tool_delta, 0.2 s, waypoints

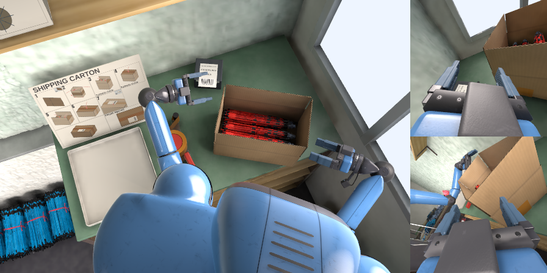R 395 1208 431, -89 18 43, 45 55 71, 94. L 3 1201 681, 93 17 31, 17 54 -82, 85. Base. Camera 1416, 0 93 37, 100 0 0

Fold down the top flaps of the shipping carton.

R500500500501499500500 L500500500500500500509 B500500500
